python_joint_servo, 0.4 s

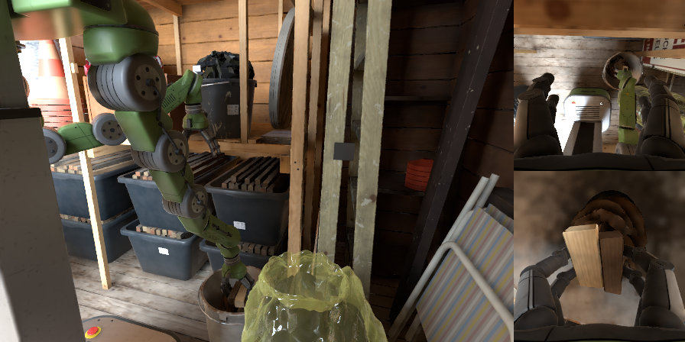R joints 8 25 -11 36 156 53 74, 450 -284 269, 7 -13 -99, 1 99 -13, 64, tips 18 -44 147, 18 37 146, -18 39 146, -18 -41 146. L joints -37 22 67 35 100 164 -131, 520 -103 818, 13 1 -99, 0 -100 -1, 126, tips 18 74 147, 18 -74 147, -18 -74 147, -18 74 147. Torso joints 464. Camera -404 -633 1022, 92 29 -26, 30 -95 0
right.servo_j([0.147, 0.435, -0.198, 0.635, 2.723, 0.924, 1.300])
right.gripper.move(0.064)
right.move_thumb(0.018, -0.044, 0.147)
right.move_index(0.018, 0.037, 0.146)
right.move_middle(-0.018, 0.039, 0.146)
right.move_ring(-0.018, -0.041, 0.146)
left.servo_j([-0.638, 0.385, 1.171, 0.610, 1.752, 2.863, -2.279])
left.gripper.move(0.126)
left.move_thumb(0.018, 0.074, 0.147)
left.move_index(0.018, -0.074, 0.147)
left.move_middle(-0.018, -0.074, 0.147)
left.move_ring(-0.018, 0.074, 0.147)
torso.move(0.464)

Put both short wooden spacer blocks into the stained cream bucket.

right.servo_j([0.147, 0.428, -0.194, 0.650, 2.721, 0.935, 1.294])
right.gripper.move(0.049)
right.move_thumb(0.018, -0.024, 0.144)
right.move_index(0.018, 0.008, 0.139)
right.move_middle(-0.018, 0.011, 0.140)
right.move_ring(-0.018, -0.009, 0.139)
left.servo_j([-0.638, 0.389, 1.175, 0.603, 1.747, 2.867, -2.284])
torso.move(0.456)
